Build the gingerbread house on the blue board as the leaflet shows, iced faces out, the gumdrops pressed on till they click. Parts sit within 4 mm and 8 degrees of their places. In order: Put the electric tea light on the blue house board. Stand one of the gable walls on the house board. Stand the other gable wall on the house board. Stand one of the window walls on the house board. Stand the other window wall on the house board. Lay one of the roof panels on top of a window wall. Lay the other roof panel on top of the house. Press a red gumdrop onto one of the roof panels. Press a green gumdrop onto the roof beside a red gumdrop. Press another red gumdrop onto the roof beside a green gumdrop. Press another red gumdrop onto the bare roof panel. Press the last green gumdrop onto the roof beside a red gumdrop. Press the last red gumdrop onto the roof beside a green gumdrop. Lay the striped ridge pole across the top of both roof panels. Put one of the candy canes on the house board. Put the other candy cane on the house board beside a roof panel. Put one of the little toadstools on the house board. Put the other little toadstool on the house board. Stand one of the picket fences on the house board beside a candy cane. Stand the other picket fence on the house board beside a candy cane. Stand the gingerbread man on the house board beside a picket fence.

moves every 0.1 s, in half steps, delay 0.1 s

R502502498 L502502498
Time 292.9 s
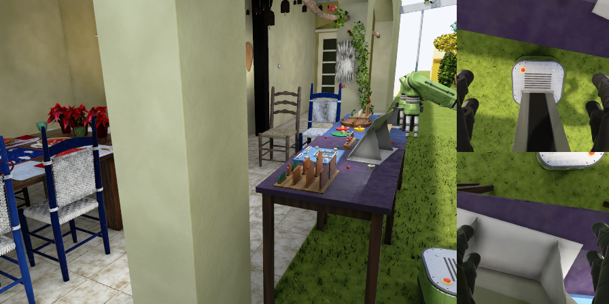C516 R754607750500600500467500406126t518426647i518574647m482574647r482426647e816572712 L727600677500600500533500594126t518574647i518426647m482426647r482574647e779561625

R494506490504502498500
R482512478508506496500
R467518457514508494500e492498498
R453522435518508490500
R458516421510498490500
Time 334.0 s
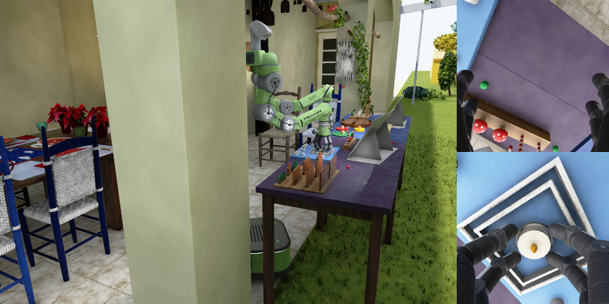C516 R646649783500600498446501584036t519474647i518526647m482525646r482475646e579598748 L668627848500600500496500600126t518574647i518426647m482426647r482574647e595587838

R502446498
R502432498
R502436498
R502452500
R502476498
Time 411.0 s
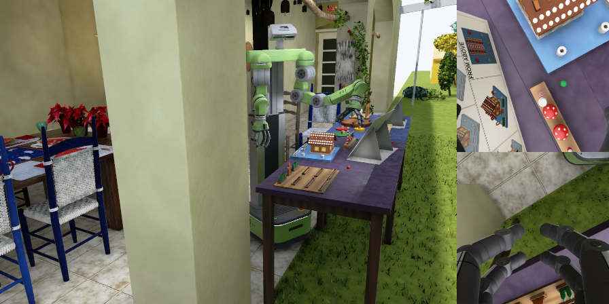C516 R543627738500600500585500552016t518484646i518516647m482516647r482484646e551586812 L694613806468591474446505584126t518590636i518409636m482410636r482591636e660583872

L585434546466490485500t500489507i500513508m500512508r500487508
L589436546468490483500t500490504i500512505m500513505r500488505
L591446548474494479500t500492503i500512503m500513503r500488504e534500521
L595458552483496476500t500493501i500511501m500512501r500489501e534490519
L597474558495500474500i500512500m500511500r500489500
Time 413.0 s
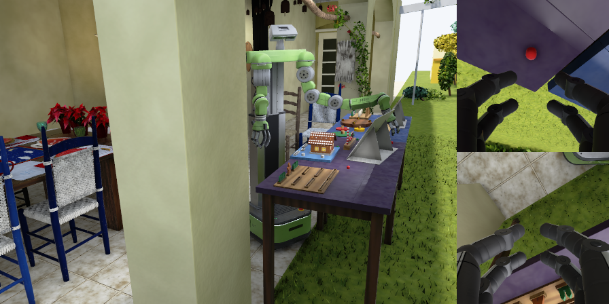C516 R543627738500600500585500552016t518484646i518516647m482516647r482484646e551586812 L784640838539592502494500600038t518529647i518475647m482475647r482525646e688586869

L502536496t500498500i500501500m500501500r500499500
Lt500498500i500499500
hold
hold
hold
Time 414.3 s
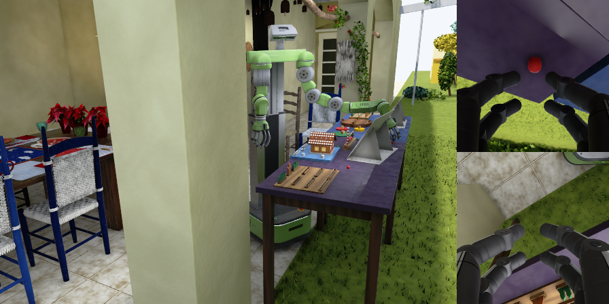C516 R543627738500600500585500552016t518484646i518516647m482516647r482484646e551586812 L785649838542591502495500600024t518519647i518479646m482480647r482521646e689590869

L498516502t500495500i500505500m500505500r500496500
Lt500494500m500505500r500496500
Lt500495500i500505500m500505500r500496500
Lt500500499i500500499m500505500r500496500
Lm500505500r500496500
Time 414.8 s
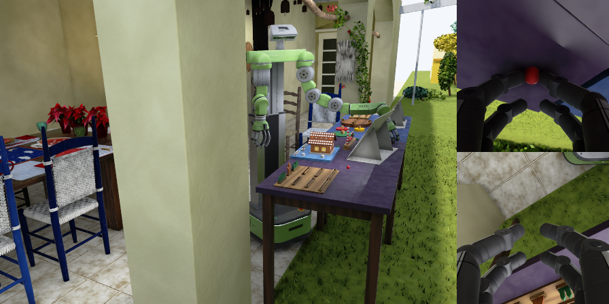C516 R543627739500600500585500552016t518484646i518516647m482516647r482484646e551586812 L785653838542591502495500600014t518513647i518484647m482487647r482515646e689591869

Li500500499m500505500r500496500
Lm500505500r500496500
Lt500501500i500499500m500505499r500496500
Lr500495500
Lm500502500r500495500
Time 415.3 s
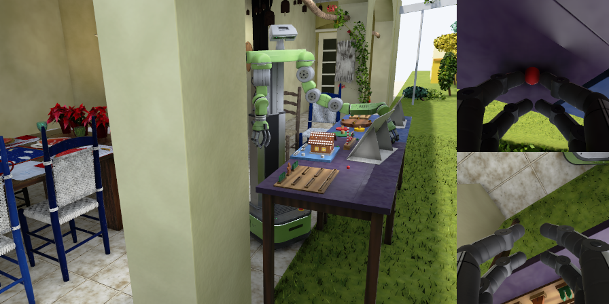C516 R543627738500600500585500552016t518484646i518516647m482516647r482484646e551586812 L785653838542591502495500600015t518514646i518483646m482494647r482510646e689591869

Li500499501r500495500
Lt500495498i500507498m500508496r500493496
Lt500489496i500516494m500517491r500485491
Lt500484493i500523490m500524486r500478487
Lt500488495i500518493m500520490r500482491
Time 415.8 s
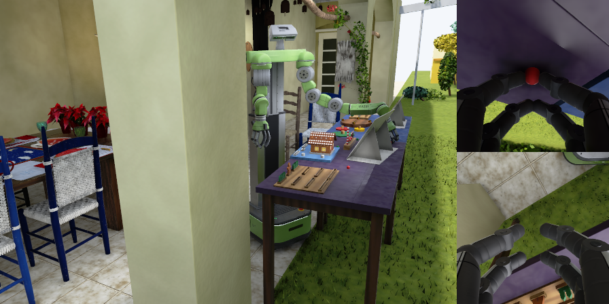C516 R543627738500600500585500552016t518484646i518516647m482516647r482484646e551586812 L785653838542591502495500600012t518513645i518485645m482495646r482506646e689591869

Lt500493497i500510496m500512494r500489495
Lt500495499i500507498m500510496r500491497
Lt500495498r500491496
hold
L500496502i500508497
L496478500498502500500
L488454500496504500500t500494498i500509497r500490496
L462430497490510502500
L438416495482518506500t500493497i500511496m500513494r500488494
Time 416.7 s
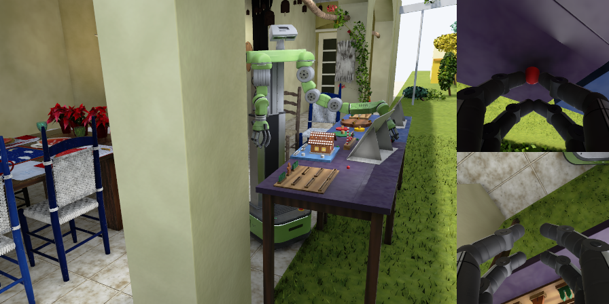C516 R543627738500600500585500552016t518484646i518516647m482516647r482484646e551586812 L784649838542591500497501600012t518513646i518485646m482496646r482507646e687591869

L424408494478524506500t500491496i500513495m500515492r500485493
L422406494476526505500t500489496i500515494m500517491r500483492
L422408492476524503500t500488495i500518493m500519490r500481491
L422410488478524504500t500487494i500520491m500521488r500479489
L416414482480520506500t500486493i500521490m500522487r500478488e462488519
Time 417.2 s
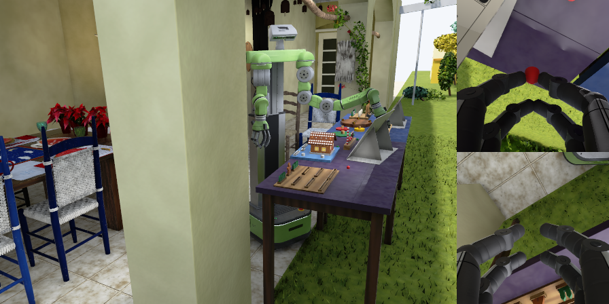C516 R543627739500600500585500552016t518484646i518516647m482516647r482484646e551586812 L766626835538589476515520597011t518512646i518485646m482496646r482507646e674593877

L413420476484518506500m500523487e464486513
L407430468488514508500r500478488
L403440462494508510500
L401450452500504512500
L401462444506500512500
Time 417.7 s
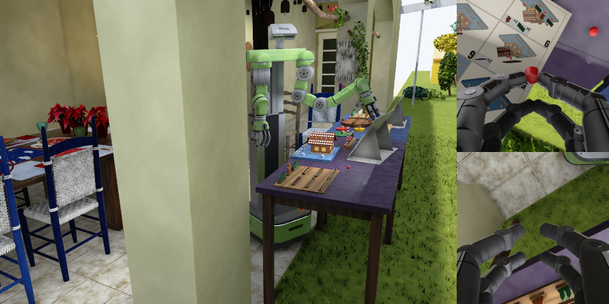C516 R543627739500600500585500552016t518484646i518516647m482516647r482484646e551586812 L744607828530587460527532591010t518511646i518486646m482496646r482506646e664591880

L399474438512494514500
L399482434518490516500
L399492432520488516500
L397498432520488516500
L393504440516490514500
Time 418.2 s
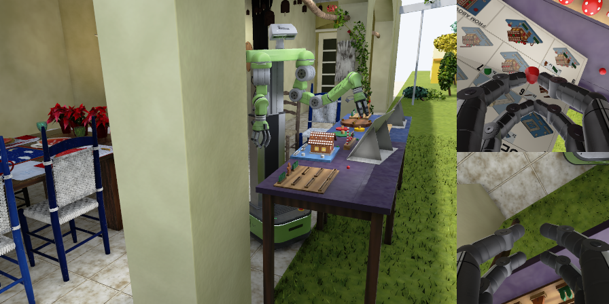C516 R543627738500600500585500552016t518484646i518516647m482516647r482484646e551586812 L721601814523593470519526595010t518511646i518486646m482496646r482506646e658585873

L391508448508494512500
L389516462498498510500
L387520473488504506500
L386528491478510504500
L388534506468514501500
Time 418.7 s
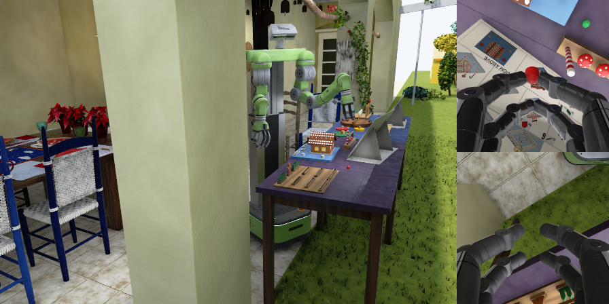C516 R543627738500600500585500552016t518484646i518516647m482516647r482484646e551586812 L690604799515596476511522597010t518511646i518486646m482496646r482506646e649586871

L392540518460518497500
L395542526456522495500
Re500498498 L397544528452522491500e451564653
L397544526452520491500
L418542512462514493500
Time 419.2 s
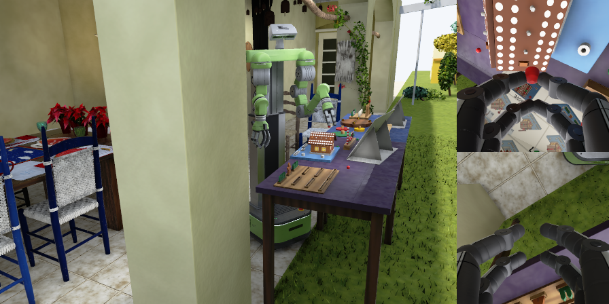C516 R543627738500600500585500552016t518484646i518516647m482516647r482484646e551586812 L664613801513584448526548584010t518511646i518486646m482496646r482506646e636606897

L446538497476508497500
L474528489
L490512494
L500502498498502500500t500487494i500519492m500521489r500479489
L500500502t500492497i500512496m500514493r500486494
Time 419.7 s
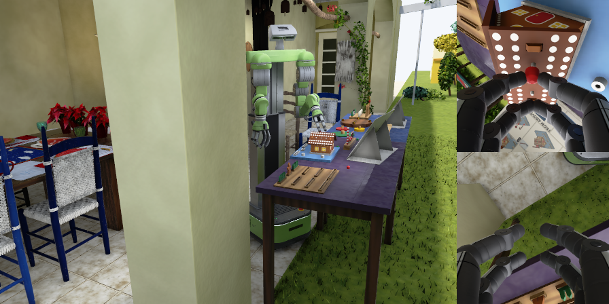C516 R543627738500600500585500552016t518484646i518516647m482516647r482484646e551586812 L649622801511570429535564569010t518511646i518486646m482496646r482506646e636610915

Lt500495498i500508497m500511495r500490495
hold
Li500509497m500511495r500489495
L502500502
L504500502
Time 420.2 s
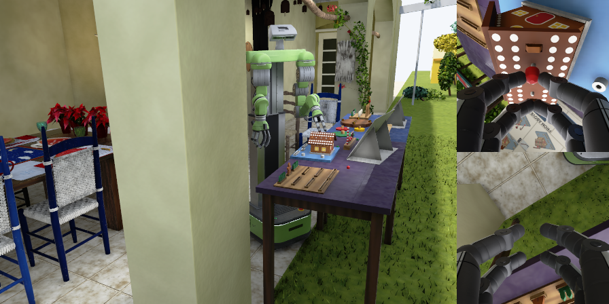C516 R543627738500600500585500552016t518484646i518516647m482516647r482484646e551586812 L649622801511569429535564568011t518512646i518485646m482496646r482507646e636610915

hold
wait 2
L500500502
L498504500498498500500
L498506500
L496508498498500500500
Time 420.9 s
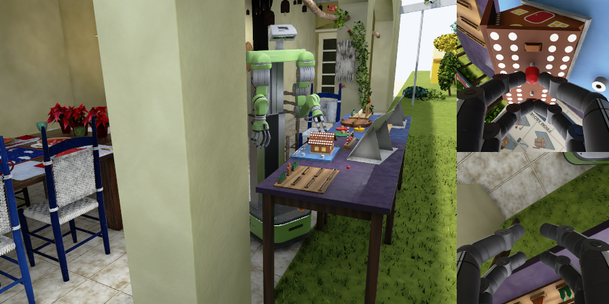C516 R543627738500600500585500552016t518484646i518516647m482516647r482484646e551586812 L649622800511569429535565568011t518512646i518485646m482496646r482507646e636610916

L496506496
L496508496
L498506498
L498504500
hold
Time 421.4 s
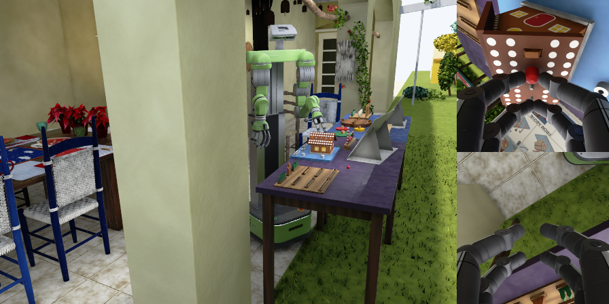C516 R543627738500600500585500552016t518484646i518516647m482516647r482484646e551586812 L649624799511568428535565567011t518512646i518485646m482496646r482507646e636610916

hold
Lt500493497i500510496m500512494r500488495
L500502500t500488495i500517493m500519490r500481491
L498506496t500485493i500521490m500522487r500477488
L498508494m500523487
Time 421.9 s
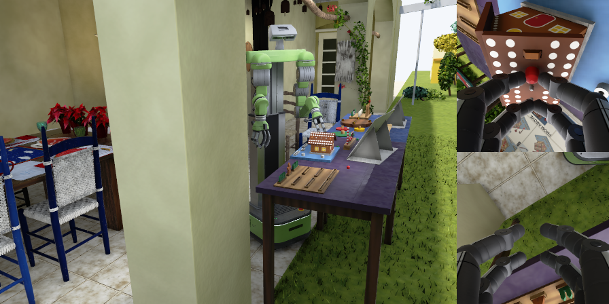C516 R543627738500600500585500552016t518484646i518516647m482516647r482484646e551586812 L648625799511568428535565567011t518512646i518485646m482496646r482507646e636610916

L496510494t500483492i500525488m500527484r500474485
L496514492t501480489i500530484m500531479r500469480
L496516490t501476487i500534481m500535475r500465476
L494518488t501474485i500538477m500538471r500462472
L500500498500500500500t500471483i500541473m500541467r500459468
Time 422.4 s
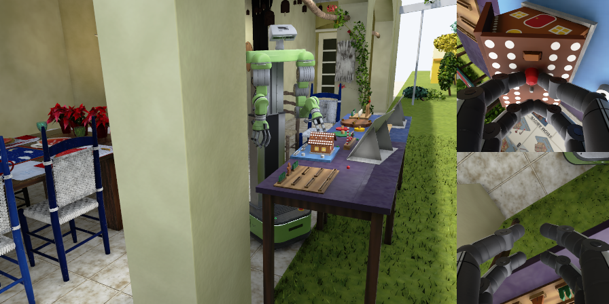C516 R543627739500600500585500552016t518484646i518516647m482516647r482484646e551586812 L648625798511568427535566567010t518511645i518486645m482497646r482506646e637611915

L500502500t500470481i500543471m500542464r500458465
Lr500458466
L498502498
hold
hold
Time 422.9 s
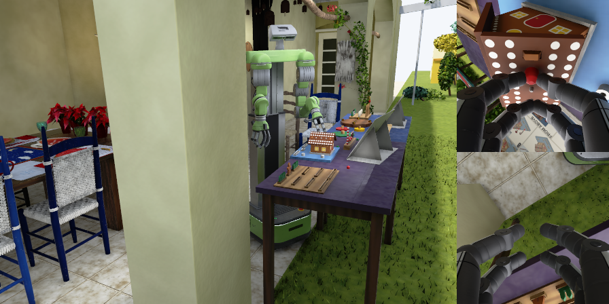C516 R543627739500600500585500552016t518484646i518516647m482516647r482484646e551586812 L648625798511568427535566567008t518510645i518486645m482497646r482506646e636610915

L498504498500498498500t501477487i500534480m500534475r500466476
L498502500t500492496i500513495m500513493r500487494
Lt500501500i500500501m500499500r500501500
L500500500t500501500i500499500
L508486510502500500500t500501500i500499500m500499500r500501500
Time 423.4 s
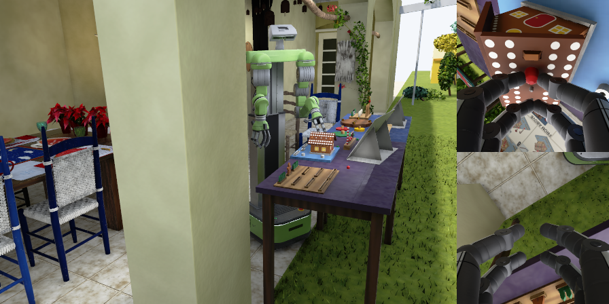C516 R543627739500600500585500552016t518484646i518516647m482516647r482484646e551586812 L648625799512568428535565567011t518512645i518485646m482496646r482507646e637610916

L522470516506498500500t500501499i500498499m500499499r500501499
L554456507522488496500t500506500i500495500m500494500r500506500
L582452492538478495500t500511501i500490501m500484500r500514500
L599450478548472495500i500492501m500484500
L605450472552468495500t501505501i500496501m500487500r500510500
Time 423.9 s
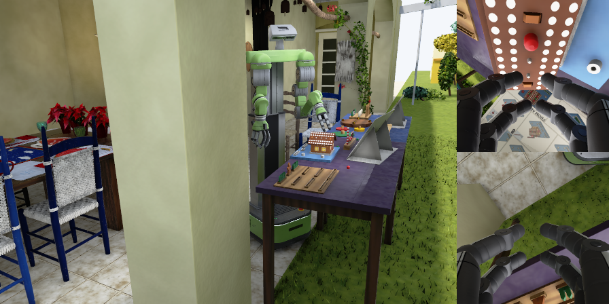C516 R543627739500600500585500552016t518484646i518516647m482516647r482484646e551586812 L658618800518577439531555578022t518518645i518480646m482489646r482513646e636609903

L608454480548462497500i500500501
L612460494540458501500i500501500
L616472515530450509500t500501500
L615482531520444514500
L613494543512440518500
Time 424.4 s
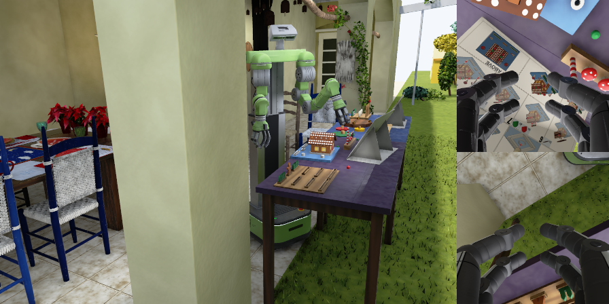C516 R543627738500600500585500552016t518484646i518516647m482516647r482484646e551586812 L687609798529593480500521598031t519523646i518476647m482477646r482523646e646593871

L611502550506438520500
L607510560499436524500
L601516566497434526500
L596520572497432526500
L592522576501432524500
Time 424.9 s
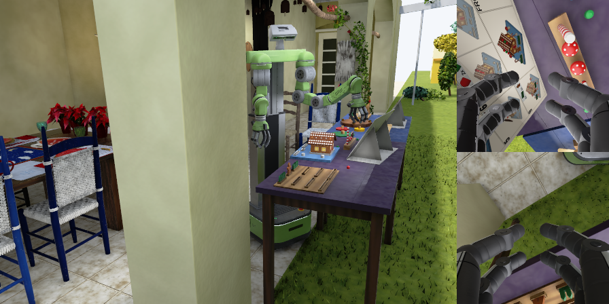C516 R543627738500600500585500552016t518484646i518516647m482516647r482484646e551586812 L714610812514599497444510582032t518524646i518476646m482476646r482523646e661584865

L584528582506434520500
L576532586510436516500
L562540589516440512500
L550544595522444508500
L528550599526454501500
